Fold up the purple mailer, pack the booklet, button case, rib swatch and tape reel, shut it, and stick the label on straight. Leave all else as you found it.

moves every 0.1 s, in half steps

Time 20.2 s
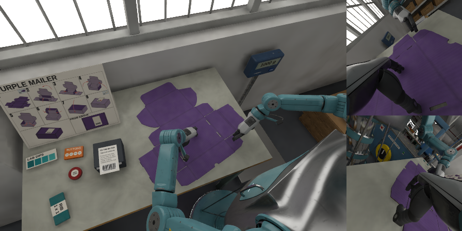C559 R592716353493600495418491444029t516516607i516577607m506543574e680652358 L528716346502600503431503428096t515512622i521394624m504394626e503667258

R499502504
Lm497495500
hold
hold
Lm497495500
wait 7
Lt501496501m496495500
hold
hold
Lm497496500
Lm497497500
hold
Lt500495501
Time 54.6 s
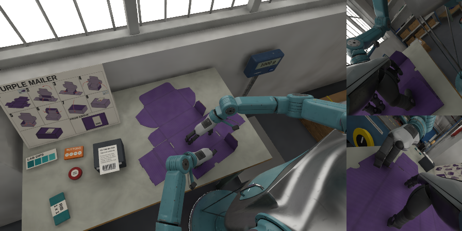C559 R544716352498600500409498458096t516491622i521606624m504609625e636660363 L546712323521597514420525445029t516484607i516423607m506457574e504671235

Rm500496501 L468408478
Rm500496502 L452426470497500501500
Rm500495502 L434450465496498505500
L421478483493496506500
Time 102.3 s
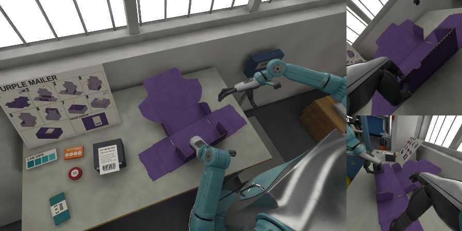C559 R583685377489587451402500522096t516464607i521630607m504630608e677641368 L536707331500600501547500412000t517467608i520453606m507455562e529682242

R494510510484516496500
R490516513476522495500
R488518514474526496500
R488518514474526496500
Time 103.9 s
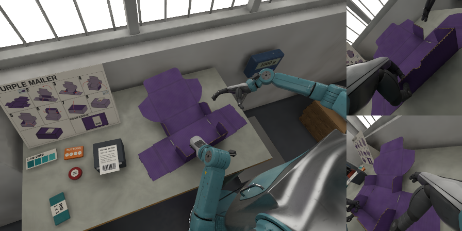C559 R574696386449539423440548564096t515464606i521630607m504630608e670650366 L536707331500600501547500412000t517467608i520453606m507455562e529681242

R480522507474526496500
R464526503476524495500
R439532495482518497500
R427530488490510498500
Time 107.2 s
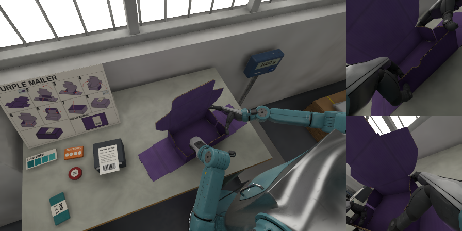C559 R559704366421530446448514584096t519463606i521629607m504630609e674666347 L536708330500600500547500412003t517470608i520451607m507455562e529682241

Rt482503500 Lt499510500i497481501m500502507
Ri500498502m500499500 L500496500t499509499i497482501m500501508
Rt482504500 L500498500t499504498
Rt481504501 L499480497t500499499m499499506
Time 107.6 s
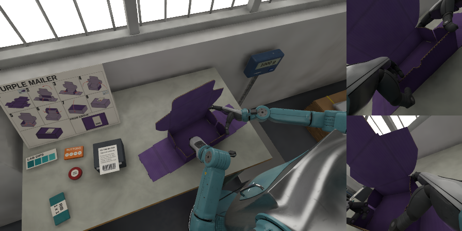C559 R559704365421530446448515584096t518463605i521630607m504630608e674665348 L536707330500600500547500412021t516480607i517432608m507456570e529681241

L498438495t501497499m499500505
L488416491500508500500t500503500i499493500m500501504
L475432488503524499500t499505500i499492499
Rm499499500 L465458484504534500500
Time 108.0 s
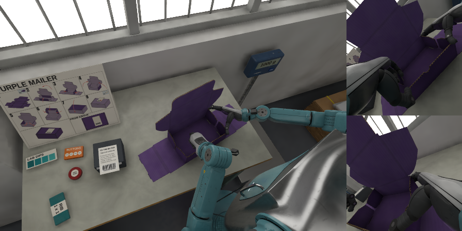C559 R559704366421530446448515584096t518463606i522630608m504630608e674665348 L533693328500600501540501408025t516481607i516426608m506457575e525680243

Ri499498501 L462480483504538500500i500497500m500500499
L463492485507538499500t500501500m500500499
L462496487507538499500
Ri499498501 L460498486505538498500
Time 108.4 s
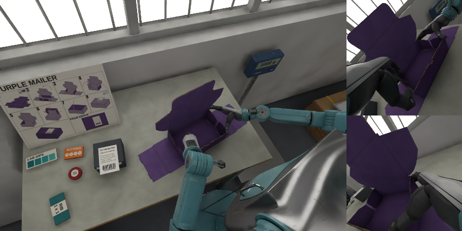C559 R559704365421530446448515584096t518463606i521629607m504630608e674665348 L526690324501600506512505401029t516483607i516423608m506457574e512675234

L460498486505538498500
L463496485507538499500
L463496485506538500500
L463498485504538500500
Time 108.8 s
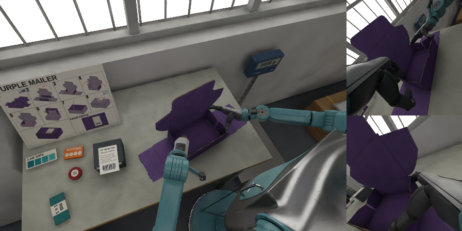C559 R559704365422530446448515584096t518463606i521629607m504630608e674665348 L517689321504599509484510402029t516483607i516423608m506457574e500667226

L462498487505538498500
Rm500500501 L463498485505538498500
Ri499499501 L463496485507538499500
L462498487507538499500
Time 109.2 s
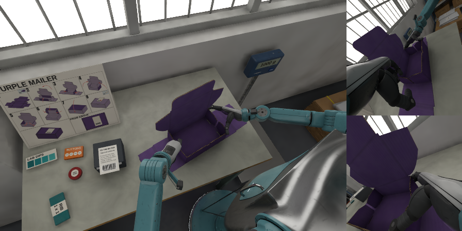C559 R559704365422530446448515584096t518463606i521629607m504631608e674665348 L510689318507599512460513409029t516483607i516423608m506457574e492658222

Rm500499500 L462498487505538498500
L470496490504530500500
L484498496502516501500
Rt481504500 L496500499
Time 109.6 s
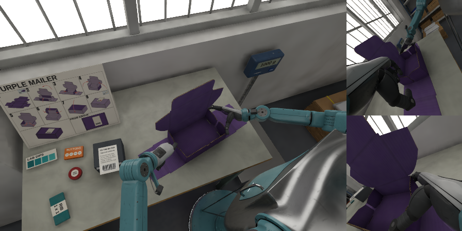C559 R559704365422530446448515584096t518463606i521630607m504631608e674665348 L504688316510598514440518422029t516483607i516423608m506457574e489655223

hold
hold
L477538497497512501500
L454572492496526505500
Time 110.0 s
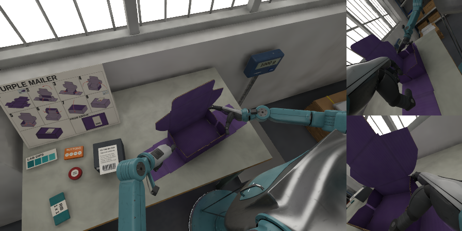C559 R559704365421530446448515584096t518463606i521630607m504631608e674665348 L500693315510599512435516426029t516483607i516423608m506457574e489655224

Ri499497501 L445586491495530507500
Rm500498501 L445586491493530506500
L445586491493530506500
L449582493495528507500
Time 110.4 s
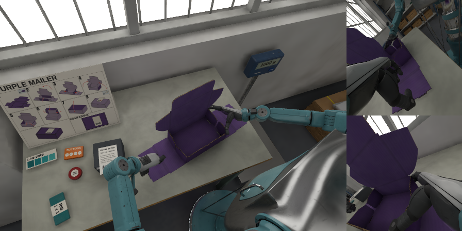C559 R559704365422530446448516584096t518463606i521629607m504630608e674665348 L488712313509599506419511442029t516483607i516423608m506457574e489658233

L473570498496518505500
Ri500499501 L499556504
L513532510
L518512514
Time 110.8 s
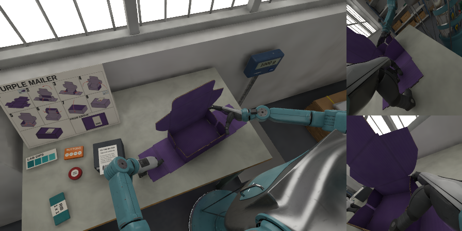C559 R559704365422530446448515584096t518463606i521629607m504630608e674665348 L488720314507600504416509446029t516484607i516423608m506457574e491660240

Rt481505501i499499501 L524508516
L525508514501500498500
L522506511510500485500
L515502506517500472500
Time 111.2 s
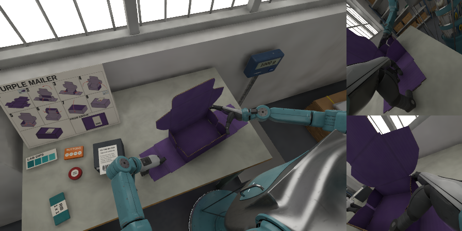C559 R559704366422530446448516584096t517463606i520630606m504630608e674665348 L490720315512599509417515447032t516486607i516423608m506457574e492661240

Ri500498502 L509500504520500467500t500497499
R495512491 L509498504520502465500t500496499
Rt482505502i501498503 L509492504516502472500t500495499
Ri501497503m499500500 L511484504512500481500
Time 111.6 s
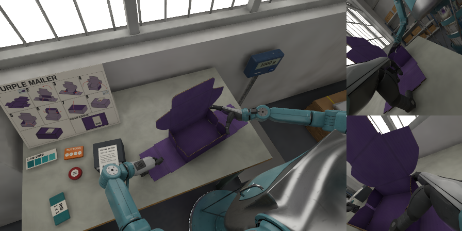C559 R559704366422530446448516584096t517463606i521632606m504630608e674665348 L490717315530593520421536450032t516486608i516423608m506457574e493662242

L514472508507500488500t500494498
Ri500495503m500500499 L514466508
L512478509t500494498
hold
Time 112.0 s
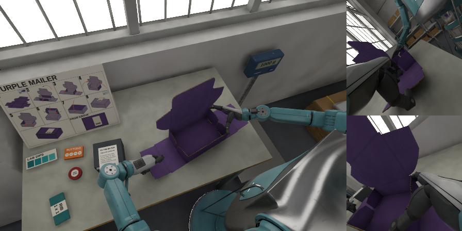C559 R559704366421530446448516584096t517463606i521630607m504630608e674665348 L491712316533592522423540451028t516483606i516423608m506457574e493662240

L510500506
Ri501496503m500501501
hold
L510498508t500498499
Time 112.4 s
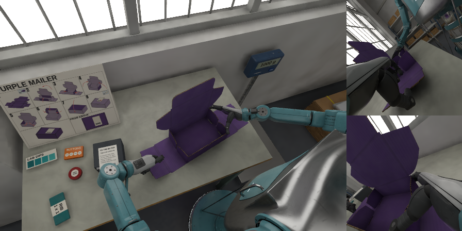C559 R559704366421530446448516584096t517463606i521630607m504631608e674665348 L491711316533592522423540451028t516482606i516423608m506457574e492661240

L516476515
L523450522
Rt481505502 L532436528500500500500
L533434530497500501500t499499500
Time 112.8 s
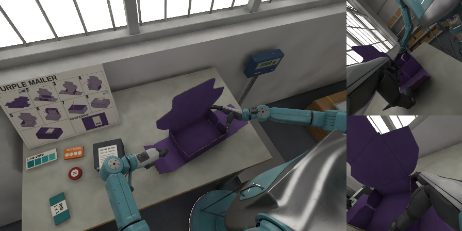C559 R559704366421530446448516584096t518463606i521630607m504631608e674665348 L496701320533592521422539451027t517481606i516423608m506457574e492661239

Ri500495503 L543434537496500505500t498500500
Rt481505501 L554434543495500507500t498501501
L562442549496500505500
L567452553t499501501e500498532
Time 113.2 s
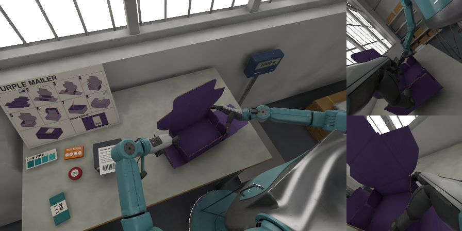C559 R560704366421530446448516584096t517463606i521629607m504631608e674665348 L508688329529594518421534449028t515482607i516423608m506457574e491659242

L573470555500500500500
Ri500497502 L577484556t500501500
L578500557
Ri500498502 L575514556
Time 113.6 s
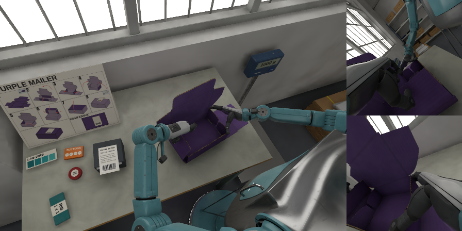C559 R559704366421530446448516584096t517463606i521629607m504631608e674665348 L524685340529594518421534450029t515483607i516423608m506457574e494661252

L567538548t500501500
L558560538
L536580523
L515578510
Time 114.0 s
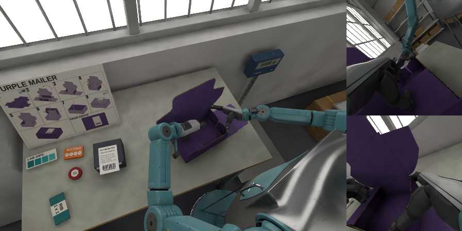C559 R559704366421530446448516584096t517463606i521630607m504631608e674665348 L534696347529594518421534450029t515484607i516423608m506457574e501666259

L496518499
L485454490
L463424479t501500500
L448426468
